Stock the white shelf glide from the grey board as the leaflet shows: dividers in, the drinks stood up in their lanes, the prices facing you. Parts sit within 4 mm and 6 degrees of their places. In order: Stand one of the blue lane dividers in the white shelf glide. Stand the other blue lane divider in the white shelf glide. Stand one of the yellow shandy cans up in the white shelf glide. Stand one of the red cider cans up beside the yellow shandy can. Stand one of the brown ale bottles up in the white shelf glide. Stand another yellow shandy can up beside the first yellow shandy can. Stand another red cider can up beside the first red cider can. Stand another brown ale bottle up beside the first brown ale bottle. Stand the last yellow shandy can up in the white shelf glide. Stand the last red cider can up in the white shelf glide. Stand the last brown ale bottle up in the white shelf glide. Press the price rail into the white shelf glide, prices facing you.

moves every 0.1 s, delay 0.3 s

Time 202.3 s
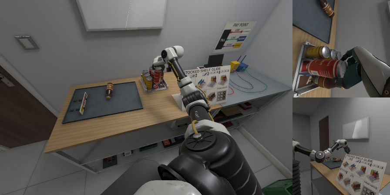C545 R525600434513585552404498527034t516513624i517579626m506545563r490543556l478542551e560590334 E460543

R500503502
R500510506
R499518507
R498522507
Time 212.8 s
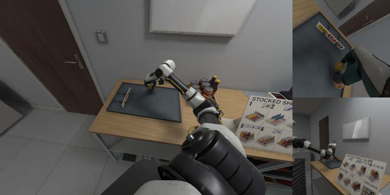C545 R509618403505598521403500525012t515528624i515566625m507545563r490542556l478541551e571595326 E460543

R508494531
R507497527
R506499522
R504500514501500499500
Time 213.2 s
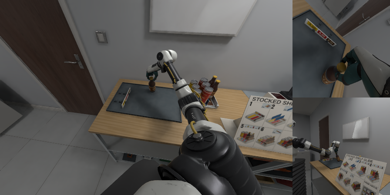C545 R513611418504598518403500525012t515528624i515566625m507545563r490542556l478542551e553593335 E460543

hold
R501499500
hold
hold
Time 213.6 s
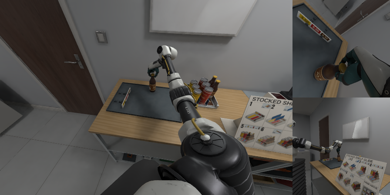C545 R515611428504598518403500524012t515528624i515566625m507545563r490543556l478542551e542586340 E460543

R500488498t500517495i503482494r500501500
R499475498500500500500
R499460499500500501500
R500452497
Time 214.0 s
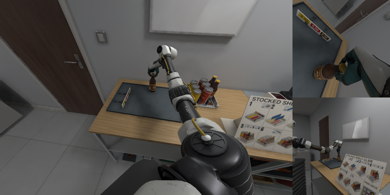C545 R515611429505598518403500524012t515528624i515566625m507545563r490543556l478542551e542586341 E460543

R501448496
R500450497499500500500
R500450498
R500451497499500501500
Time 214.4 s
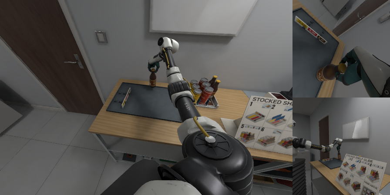C545 R515598429504598518403499524012t515528624i515566625m507545563r490543556l478542551e539579343 E460543

R504453493
R510457487499500500500
R520470479
R528485472
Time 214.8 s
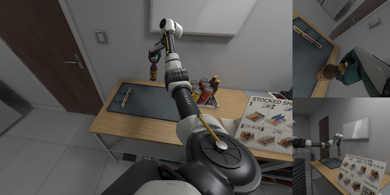C545 R516578429503599516403499524012t515528624i515566625m507545563r490543556l478542551e533564346 E460543

R528495473t501518494i503482494
R522497477
R511498486
hold
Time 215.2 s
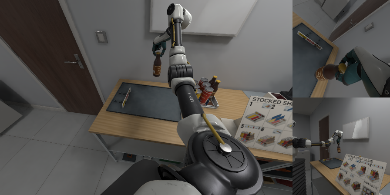C545 R525567420503599516403499525012t515528624i515566625m507545563r490543556l478542551e543565345 E460543

hold
hold
hold
hold
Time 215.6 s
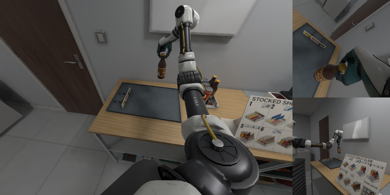C545 R528567416503599515403499524012t515528624i515566625m507545563r490543556l478542551e547568344 E460543

R501497496
R501497495
R502496495
hold
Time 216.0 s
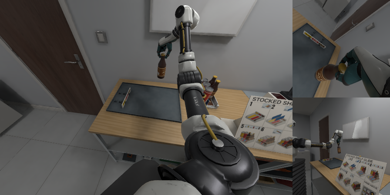C545 R529567416503599515403499524012t515528624i515566625m507545563r490543556l478542551e548567344 E460543

hold
hold
B500500499
B499498491
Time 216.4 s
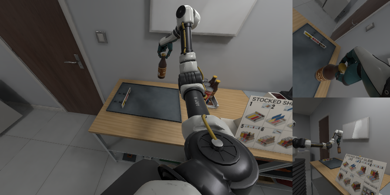C545 R529566416503599515403499525012t515528624i515566625m507545563r490543556l478542551e549568344 E460543

B497495478
B495493464
B493490451
B491488440
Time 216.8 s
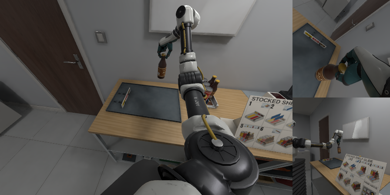C545 R529567416503599515403499524012t515528624i515566625m507545563r490543556l478542551e550568344 E460543

B490487433
B489486428
B489486426
B489486426
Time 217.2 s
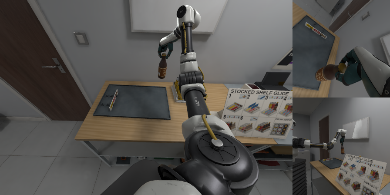C545 R530567416503599515403499524012t515528624i515566625m507545563r490543556l478542551e550568343 E460543

B489486429
B490487436
B492489444
B494491455
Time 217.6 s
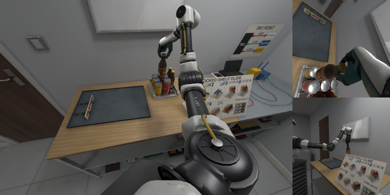C545 R529567416503599515403499524012t515528624i515566625m507545563r490543556l478542551e549568344 E460543

B496494468
B498497482
hold
hold
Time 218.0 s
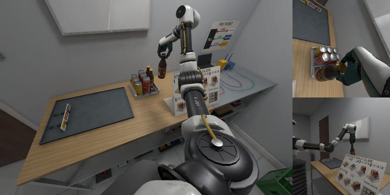C545 R529566416503599515403499524012t515528624i515566625m507545563r490543556l478542551e549568343 E460543

hold
hold
hold
hold
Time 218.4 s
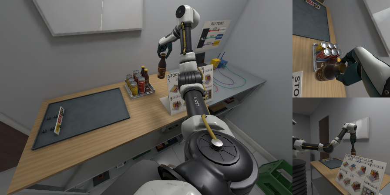C545 R529566416503599515403499524012t515528624i515566625m507545563r490543556l478542551e549568344 E460543

hold
hold
R495507496500503500500
R491519495499505501500
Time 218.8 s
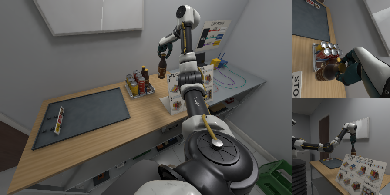C545 R529567416503599515403499524012t515528624i515566625m507545563r490543556l478542551e549568344 E460543

R486533494498508502500
R482541493498511502500
R480546492497512502500
R480544492497511503500
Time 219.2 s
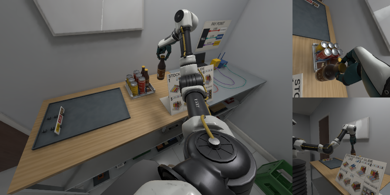C545 R527571415503599514404499528012t515528624i515566625m507545563r490543556l478542551e552572342 E460543

R484535494498509503500
R488525495499507502500
R492516496499505501500
R495510496500503501500
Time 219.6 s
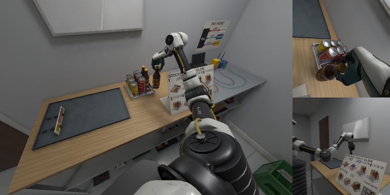C545 R519590413502600510410498543012t514528624i515566625m507545563r490543556l478542551e562584336 E460543

R497505497500502500500t502518495
R498501498500501500500
R498499498
hold
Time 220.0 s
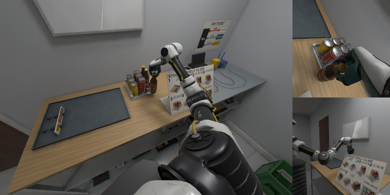C545 R516600412501600508413497550012t514528624i515566625m507545563r490543556l478542551e565588332 E460543

hold
R500496498
hold
hold
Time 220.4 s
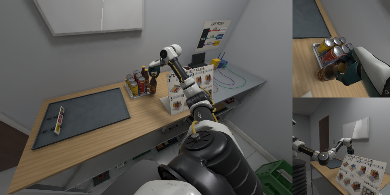C545 R515601412501600508414497551012t515528624i515565625m507545563r490543556l478542551e564589332 E460543

hold
R499496499
hold
hold
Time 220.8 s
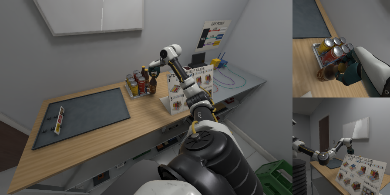C545 R515601412501600508414497551012t515528624i515565625m507545563r490543556l478542551e564589332 E460543

hold
R498498505
R495500513499500501500
R491502519498500501500
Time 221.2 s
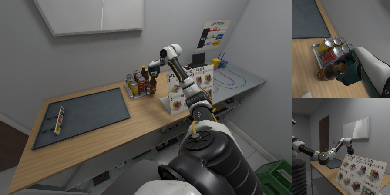C545 R515601412501600508414497551012t515528624i515565625m507545563r490543556l478542551e564589332 E460543

R490503520498500500500
R491504517499500500500
R493504513
R496503508
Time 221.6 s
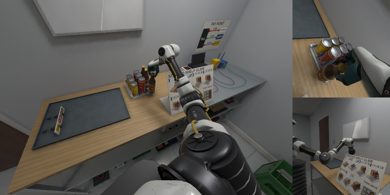C545 R513602417500600506414497551012t515528624i515565625m507545563r490543556l478542551e554590336 E460543

R497501505
R497500503
R498498502
hold
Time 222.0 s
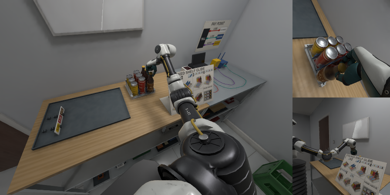C545 R510605424499600504414497551012t515528624i515565625m507545563r490543556l478542551e544589339 E460543

hold
hold
R498498501
R495500504
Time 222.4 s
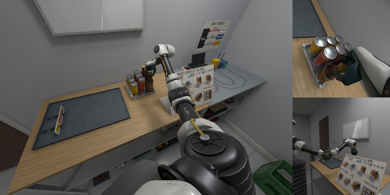C545 R509606425500600505414497551012t515528624i515565625m507545563r490543556l478542551e542588340 E460543

R494501504
R495502502
R498502500
R499502499
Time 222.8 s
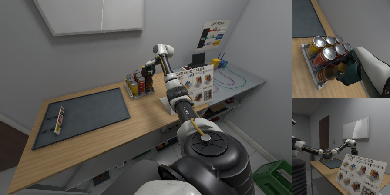C545 R508607427499600505414497551012t515528624i515565625m507545563r490543556l478542551e539587340 E460543

R500500498
hold
hold
R500497498
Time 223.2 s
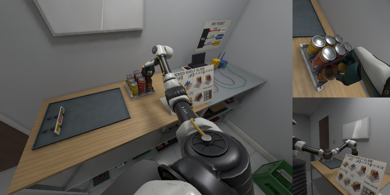C545 R507609428499600505414497551012t515528624i515565625m507545563r490543556l478542551e538587341 E460543

hold
hold
hold
hold
hold
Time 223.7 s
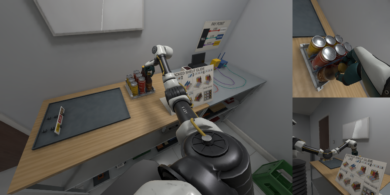C545 R507609428500600505414497551012t515528624i515565625m507545563r490543556l478542551e537587341 E460543

R500496498
hold
Rt503518495i503483495
R500498498t501509498i501492498
Rt499500500i499500500
Rt499498500i499502500
Rt500496500i500504500
Rt500491500i500509500m500499503r500498502l500499502
Rm500500506r500499504l500499503
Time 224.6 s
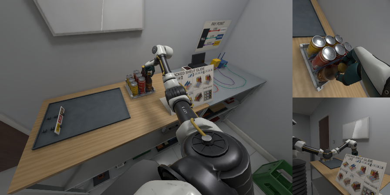C545 R507609428499600505414497551014t515526624i515567625m507545563r490543556l478542551e537587341 E460543

Rt500495500i500505500m500500506r500498507l501498506
Rm500500506l500500504
Rm499499505r500500504l500500502
Rr500500502l500500502
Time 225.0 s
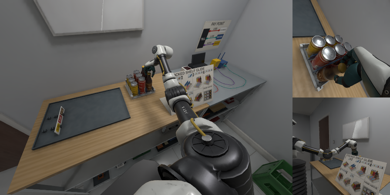C545 R507609428500600505414497551027t514518624i515576625m507544567r490542559l478540553e537587341 E460543

R500493498m500500502r500500502
R500485498
R500478498m500500501r500500502l501500501
R499476498r500499501
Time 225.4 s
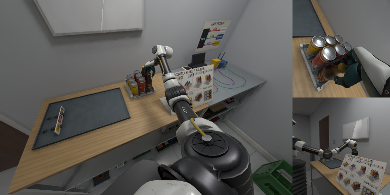C545 R507609428500600505414497551027t514517624i515576625m506544573r490541564l478540557e537587341 E460543

R500482497l500500501
R500490498
Rl500499501
R500498498
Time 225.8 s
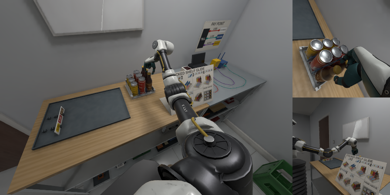C545 R507601428499600505414497551027t514517624i515576625m506544574r490540566l479540558e536584342 E460543

hold
hold
hold
Rt501497501i501505501m500500505
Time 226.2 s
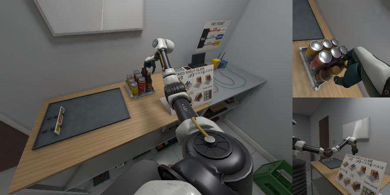C545 R507600428500600505414497551027t514517624i515576625m506544574r490540566l478539560e536582343 E460543

Rt500487502i502514502m499506525
Rt500477500i505522500m498530544
Rt500476498i504522498m500553542
Rt501483497i506515497m501550523
Rm502534506
Rm501516500
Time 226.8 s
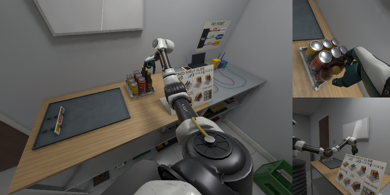C545 R507600428500600505414497551051t515504626i517591627m505551602r490540566l478539560e536583343 E460543

hold
Rm500502500 B500500501
B500502507
B501506518
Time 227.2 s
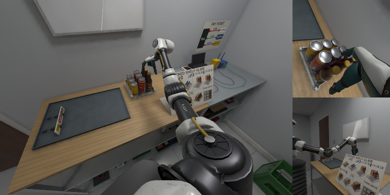C545 R507600428500600505414497551096t515488623i523606624m506604626r490540566l478539560e536583343 E460543

B501511531
B501514543
B502518553
B502521562
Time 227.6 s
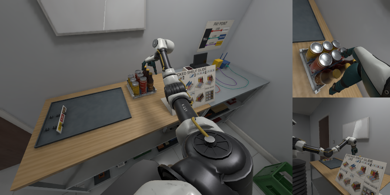C545 R507600428499600505414497551096t516487623i523606624m506606625r490540566l478539560e535583342 E460543

B502523568
B502524573
B502525576
B501526577
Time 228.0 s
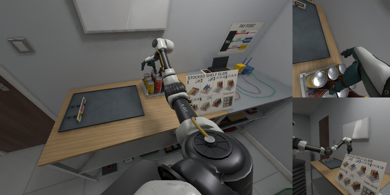C545 R507600428500600505414497551096t516487623i523606624m506606625r490540566l478539560e535583342 E460543

B501526576
B502525574
B502522568
B501520561
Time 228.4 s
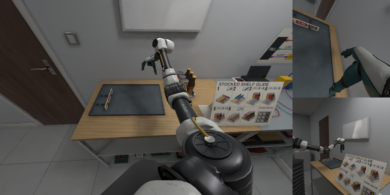C545 R508600428500600505414497551096t516487623i523606624m506606625r490540566l478539560e536583342 E460543

B501517551
B501513540
B501509529
B501506517
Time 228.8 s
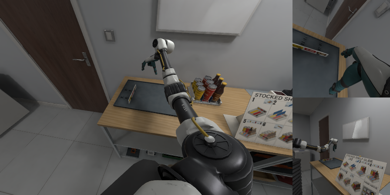C545 R508600428500600505414497551096t516487623i523606624m506606625r490540566l478539560e537583342 E460543

hold
hold
hold
hold
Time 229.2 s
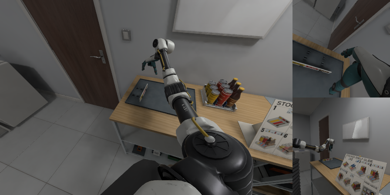C545 R508600428500600505414497551096t516487623i523606624m506606625r490540566l478539560e537582343 E460543

hold
R497508496502498501500t499504501i500496501m500496500
R495519495504496503500t499512502i500485501m500488500
R493533494506493505500t500511501i500485501
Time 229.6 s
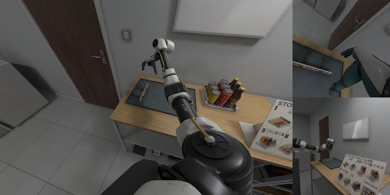C545 R508600428499600505414497551096t516487623i523606624m506606625r490540566l478539560e536583342 E460543

R491541494507491507500t500513500i500489500m500489500
R490546493508490508500t500510500i500489500m500488500
R489544493508491507500t500512500i500489500m500488500
R491534494507493506500t500513500i500489500m500488500
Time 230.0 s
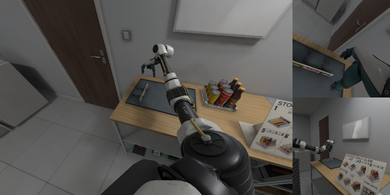C545 R506608427495599510411492546081t515497625i523592626m506596625r490540566l478539560e540589340 E460543

R493525495505495504500t500511500i500488500m500488500
R497511497503497502500t500510500i500488500m500488500
R499503497501499501500t500509500i500487500m500487500
Rt500510500i500494500m500489500
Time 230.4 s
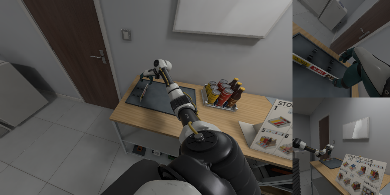C545 R501626426484597519408479532053t515512625i523579626m506582626r490540566l478539560e546598334 E460543

Rt500510500i500495500m500494500
Rt500502499i500497499m500498499
Rt500503500i500499500m500499500
Rt500504499i500497499m500497499
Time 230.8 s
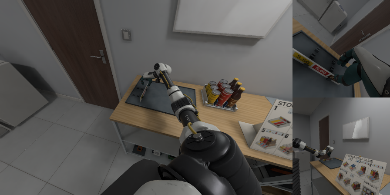C545 R500630425482596521408476530026t515524625i523565626m506566626r490540566l478539560e547599333 E460543

Rt501512497i500495498m500494498r500501498l501501498
Rt500501500i500501500m501500500r500501500l501500500
Rm500502501r500500501
Rl500500501
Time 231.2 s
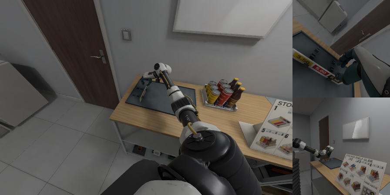C545 R500630425482596521408476530018t515530624i523562625m506563625r490540566l478539560e547599333 E460543

hold
hold
hold
hold
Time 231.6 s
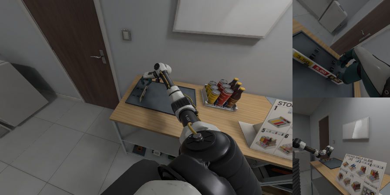C545 R500630425482596521408476530017t515531624i523563625m506563625r490540566l479539560e547599333 E460543

R499498498
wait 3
R500506499
R500514499
R499520499
R499520498
R500518498
R501513498t500505500i500495500m500495500
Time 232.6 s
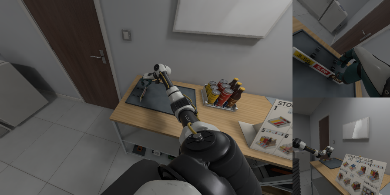C545 R500633426482596521408476530017t515531624i523563625m506563625r490540566l479539560e546600333 E460543

R500507498
R500502498t500505500i500495500m500495500
Rt500504500i500495500m500495500
Rt500504500i500495500m500495500
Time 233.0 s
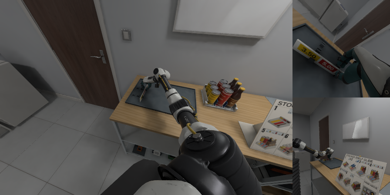C545 R500641426482596521408476530015t515532624i523562625m506562625r490540566l479539560e545602332 E460543

Rt500504500i500495500m500495500
Rt500501499i500499499m500499499
Rt501507498i499498499m500497498r500500499l500500499
Rt501512496i499496498m500495497r500500497l500500497
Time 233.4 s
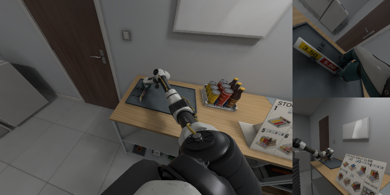C545 R500642426482596521408476530003t515537625i524555626m506555626r490540566l479539560e545602332 E460543

Rt501515495i499494498m499494497
Rt501513495m499493497r500500497l501500497
Rt501514495i499494498r500500497
R499493498m500492496r500500497l501501498
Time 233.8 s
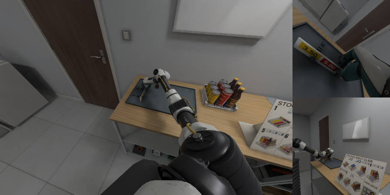C545 R500642426482596521408476530000t515539624i523554625m507554625r490540564l479539558e545602332 E460543

R499486498r500500497l500500498
R500478498
R500474498m499493497r500501497l500500498
R499469494
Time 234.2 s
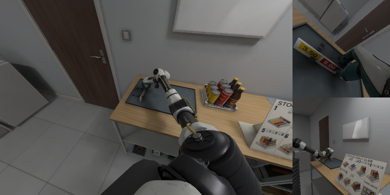C545 R500641426482596521408476530000t515539624i524553625m507554625r490540561l479540555e545602332 E460543

R497466486
R494471479t502514495r499501498l500501499
R493483475
R494494478
